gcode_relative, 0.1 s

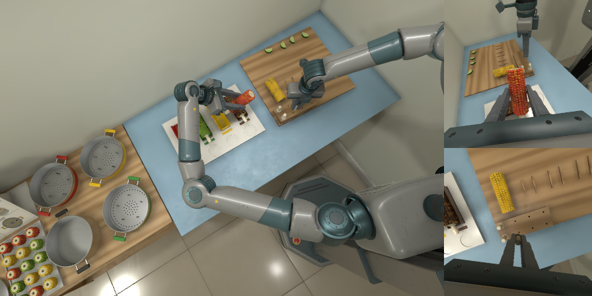R 540 135 108, 0 2 -100, -27 -96 -2, 14. L 601 370 183, 0 -71 -71, -100 0 1, 45. Base. Camera 187 499 1086, 26 -1 -96, -27 -96 -7

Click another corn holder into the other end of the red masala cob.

T1 G91 G1 X6.5 Y14.2 Z21.8 A5.2 B0.1 C0.0 S0.1
T2 G91 G1 X0.0 Y0.0 Z0.0 A0.0 B0.0 C0.0 S33.2
